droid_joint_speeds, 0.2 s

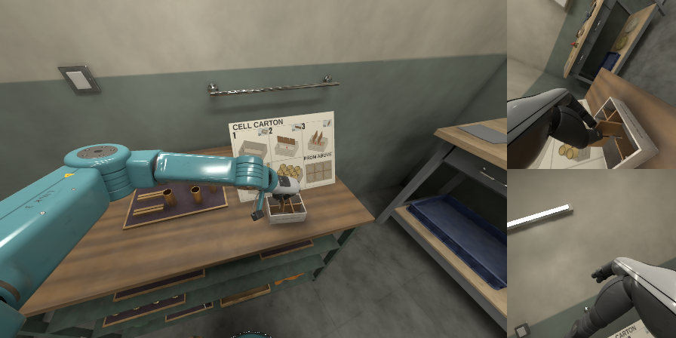R joints 106 31 -47 128 -134 78 -56, 426 3 592, 34 90 -26, 91 -25 34, 96, tips 15 -12 123, 21 106 124, 4 106 125. L joints 86 22 -94 102 46 -47 20, 511 -36 104, 33 3 -94, -36 93 -10, 0, tips 15 -37 124, 17 -51 125, 6 -44 67. Torso joints 302. Base. Camera 153 12 544, 73 10 -67, 14 -99 0

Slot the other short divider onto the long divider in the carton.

[0.00, 0.00, 0.00, 0.00, 0.00, 0.00, 0.00, 0.00, 0.000, 0.000, 0.000, 0.000, 0.000, 0.000, 0.000, 0.000, 0.000, 0.00, -0.01, -0.07, -0.02, -0.05, 0.06, 0.05, 1.00, 0.000, 0.000, 0.000, 0.000, 0.000, 0.000, 0.000, 0.000, 0.000, -0.001, 0.000, 0.000, 0.00]
